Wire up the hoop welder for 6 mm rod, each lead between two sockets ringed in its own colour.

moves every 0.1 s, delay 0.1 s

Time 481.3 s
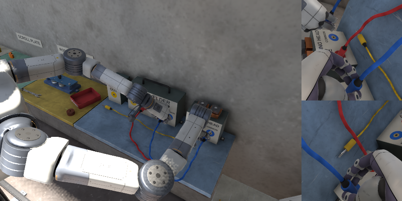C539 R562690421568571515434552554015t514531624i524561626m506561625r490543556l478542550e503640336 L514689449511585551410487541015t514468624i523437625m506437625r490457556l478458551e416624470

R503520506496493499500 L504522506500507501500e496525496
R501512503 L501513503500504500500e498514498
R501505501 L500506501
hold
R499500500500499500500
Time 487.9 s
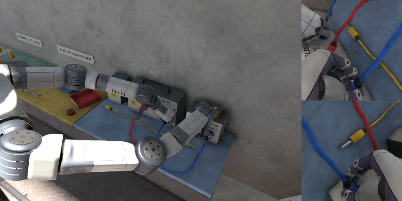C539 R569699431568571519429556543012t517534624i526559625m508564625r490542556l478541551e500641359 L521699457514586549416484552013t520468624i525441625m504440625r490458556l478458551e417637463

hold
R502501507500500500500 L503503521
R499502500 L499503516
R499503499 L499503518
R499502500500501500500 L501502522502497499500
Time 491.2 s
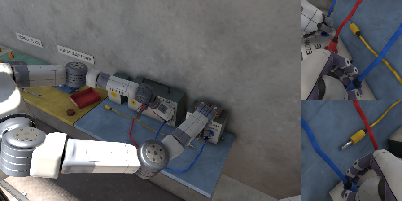C539 R568699431568571519430556543013t516533624i525558625m507564625r490543556l478542551e501642355 L521699460515585550415485551013t517466624i526440625m503437626r490457556l478458551e416636465

R501500502t500497500i500504500m500504500 L501502498t500503500i500496500m500496500
R499498501t500493500i500511500m500509500r500499502l500499501 L501499498t500508500i500491500m500491500r500501502l500501501
R496494499t499492500i499511500m500508500r500497503l501498505 L499495496t499508500i499492500m502491500r500502506l500500503
R492487494t499494500m500502500r500498506l500499504 L496487491t499507500i498495500m503497500r500501505l500501504
R489480488t500498500i499502500r500499504l501498504 L493479487t499502500m503501499r500501503
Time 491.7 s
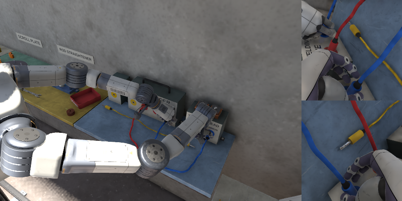C539 R568698431568571518430556543031t515524624i525569625m507572626r490541558l478540553e501642352 L521698459515585550415485551031t516476624i526431625m504428626r490459559l478459553e416635466

R490474482l500499504e507490470 L490473482r500500502l501502504
R492472479t500501500r500500502l501499504 L488472482t499499500i499500500r500500502
R494476482r500500502 L489477484r500500502l501501503
R496483487r500500502 L493484490r500500502
R498491494r500500502l500500501 L496491494r500500502l500500502
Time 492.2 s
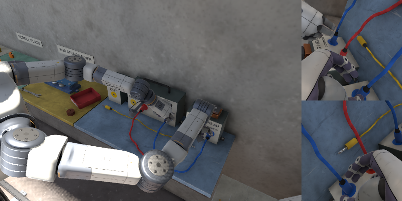C539 R563686423568571519430557543031t515524624i524570625m507570625r490540563l479539559e504638339 L516686451515585550415485551031t515476624i524430625m506430625r490459563l479461558e414629471

Rr500500502 Lr500500502
R500500500r500500502 L500500500r500500502
hold
hold
Lt500501500i500498500m500501500
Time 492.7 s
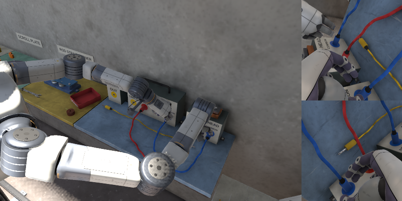C539 R563684421568571519430556543031t515524624i524570625m507570625r490540566l478539559e504637338 L516684450515585550415485551031t515476624i524430625m506430625r490459566l478461560e414629471

Lt500508502i499489502m499508496
Lt500521502i497477502m499519479
Lt500529500i496470499m500525460
Lt500528497i494475496m500517458
Li494486496m501505474
Lm501501490
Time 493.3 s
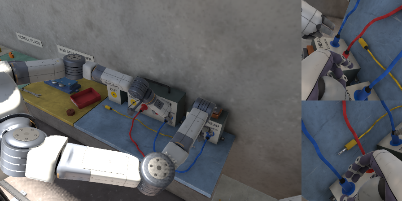C539 R563684421568571518430556543031t515524624i524570625m507570625r490540566l478539559e504637338 L516684450515585550415485551065t515507625i518398625m506456583r490459566l478461560e414629471

Lm500500495
Lm500501496
Lm500500497
hold
Rt500496501i499506501m499495497
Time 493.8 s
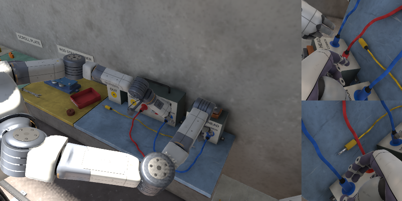C539 R563684421568571518430556543031t515524624i524570625m507570625r490540566l478539559e504637338 L516684450515585550415485551071t515512623i515395624m506456575r490459566l478461560e414629471

Rt500484502i497518502m498482485
Rt500472501i495527501m499475466
Rt500470498i495529497m500480457
Rt500478497i494519496
Rm501499482
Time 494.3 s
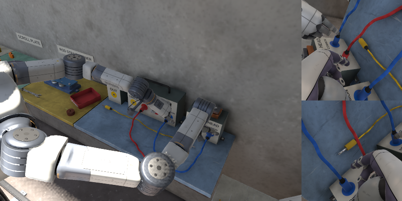C539 R563684422568571518430556543064t515493624i518601625m506543582r490540566l478539559e504637338 L516684450515585550415485551071t515512623i515395624m506456574r490459566l478461560e414629471

Rm501500493
hold
hold
Rt500502500i500499500 L499500501t500499501i500501501
R498500501501502500500t500516501i499489501 L494500504500497500500t500488502i500518502
R496500502502504500500 L487499508501492499500e494496510
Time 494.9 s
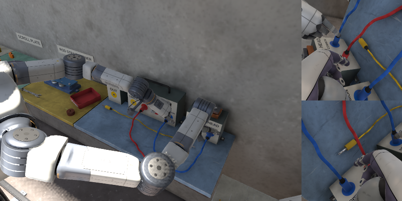C539 R563685421568571518430556543069t515490623i516604624m507543575r490540566l478539559e504637338 L515684450515585550415485551071t515512623i515395624m506456574r490459566l478461560e413629472

R492499503503508501500t500514501i500484501 L476499514501486498500t500486501e487495518
R490498503504510501500t500513500i500486500 L469498518501482498500t500492500i499510500
R489498504505512501500t500514500i500486500 L464498521501480498500i499511500
R489498504506512501500t500513500i500487500 L464498521501479498500t500497498i500511500
R489498505506512501500t500511500i500487500 L464499521502479498500t500492499i500511499
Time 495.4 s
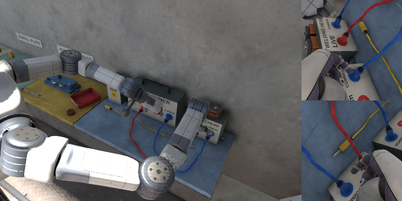C539 R559684423570571512437552557034t515514624i515582625m507543575r490540566l478539559e503639335 L501683458504584554404488526043t515496625i514420626m506456574r490459566l478461560e405628482

R489499504506512501500t500505500i500492500 L464499522502479498500t500490500i500506500
R489498504505512501500t501507499i501491499m500500498r500500499l500500499 L464499522502479498500t500489500i500506500e485498514
R489498504505512501500t500501500i500497500m499500500r500500501l501500500 L464498522501479498500t500489500
R488498505505512501500t500503500 L464498522501479499500t500490500
R489499504506512501500t500512498i501489498m500500499r500500499l500500499 L464498522501479499500t500497500i500506499
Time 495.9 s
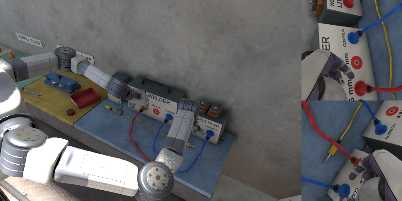C539 R553683425570571504450545574018t515523624i515569625m506543574r490540566l479539559e502641332 L483683469488583554401492491024t515482624i515429626m506457574r490459566l478461560e396628489

R489498504506512500500t500502500i500500501m500501500r499500500l500500501 L464499522502479499500t501487497i502517495m500500497r500500498l501500498
R489498504505512500500t501509498i501491498m500500499r500500499l500500499 L464498522502479498500t500497499i500504499m500500499r500501500l501500500
R489498504505512501500t500494501i499506501m500500501r500500501l500500501 L464498522501479498500t501487497i502509497m500500498r500500498l501500498e483499511
R490498504505512501500 L464498522501479498500t500503502i499490503m500500502r500500501l500500501
R490498504506512501500t499494501 L465500523502479499500r500500501
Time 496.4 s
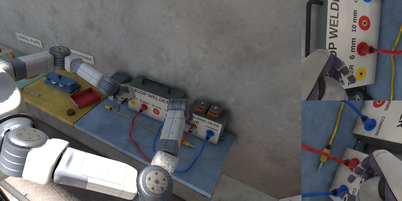C539 R548682426570572497464538585008t516530623i516563624m506543573r490540566l479539559e502642331 L466682479474583549409495459010t516472623i516439623m506457573r490460565l479461559e389629494

R489499504506512501500 L465503523502479499500t499506502
R489499504505512501500 L467509523501479498500
R489498505505511501500 L469516524501480498500
R489498505505512501500 L472525525502480498500e484513504
R490499504505511501500 L476530524502481499500
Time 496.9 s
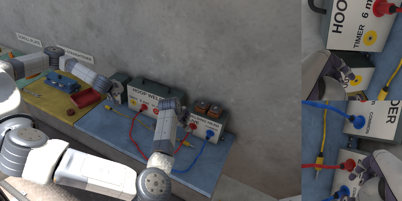C539 R542681428567574489484528595017t515524624i515569625m506543574r490540566l478539560e501646332 L447686491460583538431500427016t515475625i515431626m506457574r490460566l479461560e378634498

R492499503504509500500 L483528519501486499500
R495499502503507500500 L490522513501491499500
R497499501 L496512506
L499505502500498500500
hold
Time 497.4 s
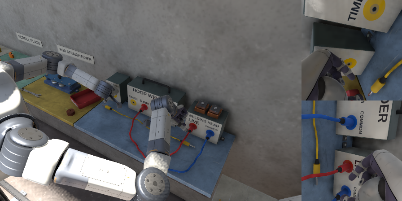C539 R539681429565575485496523597017t515524624i515569625m506543574r490540566l478539560e500647333 L440697498455584531446502416016t515475625i515431626m506457574r490460566l479461560e375639498

hold
L500506500
L500513500
L501523500
L502527500
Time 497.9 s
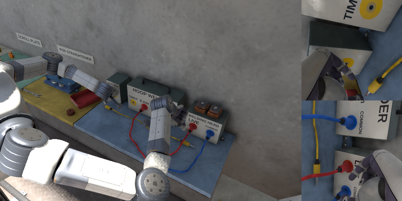C539 R539681429565575485496523597017t515524624i515569625m506543574r490540566l478539560e500647333 L440700498454584531447502416016t515475625i515431626m506457574r490460566l479461560e376641497

L501527500e503510495
L500522500
L500515500
L500510499
L500504500
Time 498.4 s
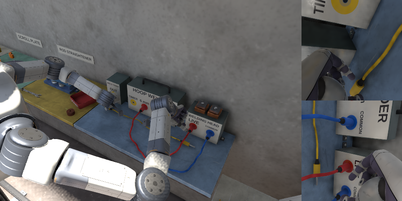C539 R539681429565575485496523597017t515524624i515569625m506543574r490540566l478539560e500647333 L441711498454584531446502416016t515475625i515431626m506457574r490460566l479461560e377645495

hold
hold
L500501500t500492500i500507500
L500502500t500496499i500505499
Lt501489498i501510498m500500498r500500499l500500499
Lt502482495i502516495m500500497r500500497l501500497
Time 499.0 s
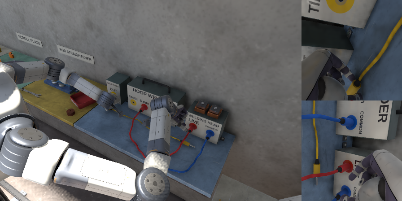C539 R539681429565575485496523597017t515524624i515569625m506543574r490540566l478539560e500647333 L441712498455584531446502416010t514472625i515436626m506457574r490460566l479461560e377646495

Lt503478493i503519493m500500497
R499500501 L500499500t502487496i502512496m500500497r500500497
R492500506501502500500 L497494501t502493498i501506498m500500497r500500497l501500497
R482501512502504500500e499503511 L493488503m500500497
R469502520503507501500e498507520 L486479506m500500497r500500497
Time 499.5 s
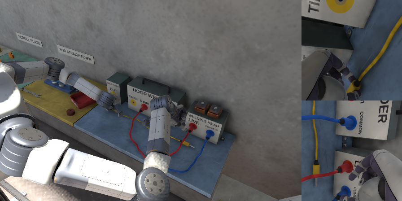C539 R537681430564575485497522598017t515524624i515569625m506543574r490540566l478539560e500648335 L440711498455584531446502416004t515467624i516439625m506456570r490460562l479461556e376645496

R459501527504509501500 L479471508t501493498m500500497r500500497l500500498
R453501531505511501500 L471468511
R452501532505511501500 L464471514m500500497r500499497l500499498e464479516
R453502532505511501500 L457478518t501492498i501508498m500500497
R453502532505511500500 L451484521t501493498i501507498l500499499
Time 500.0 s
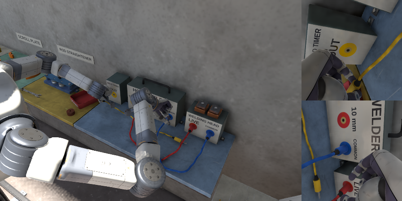C539 R519682442560577481511515598017t515524624i515569625m506543574r490540566l478539560e497653348 L429698502455584531446502416004t515467624i516439625m507456566r491460558l479460553e364638502

R453502531505511500500 L447487522m500499498r499499499l500499499
R453501531504511501500 L446489523t500493498
R453501531504511501500 L446490523r499498499l500499499e439481500
R453502531505510501500 L446490523
R453503531505510501500e472504543 L446490523
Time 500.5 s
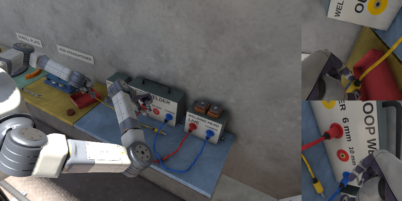C539 R493683459555580476532507595017t515524624i515569625m506543574r490540566l478539560e484661374 L401691514455584531446502416005t514467624i516439625m507455563r490458556l478459551e330628504

R454503531505510501500 L445490523
R456506530504510500500 L445490523
R458512528504509500500 L446490523
R461518525503507500500e472497529 L447490523
R465520522503505501500e480490526 L449490522
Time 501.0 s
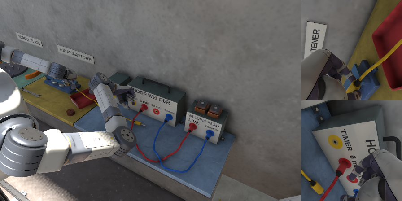C539 R471687474550583473547500588017t515524624i515569625m506543574r490540566l478539560e468662393 L374686526455584531446502416005t514467624i516439625m507455563r490458556l478458551e300620494

R474518517502504501500e487487521 L458491518
R483515512502503500500e492489514 L470494513i501508497
R492508506 L484497507i501507498
R497504502
L500500500
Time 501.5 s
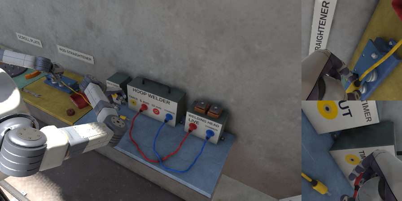C539 R461694480548583473552498586017t515524624i515569625m506543574r490540566l478539560e464657399 L358683533455584531446502416005t514467624i516439625m507455563r490458556l478458551e288615485

Li501508498
hold
R500502500500499500500
R499508499500498501500e504499498
R499516498500496501500e507498497
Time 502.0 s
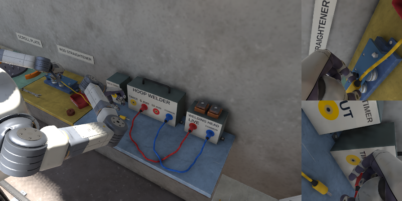C539 R461694481548583473551498586017t515524624i515569625m506543574r490540566l478539560e465657399 L358683533455584531446502416005t514467624i516439625m507455563r490458556l478458551e288615485

R498524498500494500500e508498496
R498528498500494500500e507498496
R497527498500495500500e505500496
R498523498e501503496
R499520499500498501500
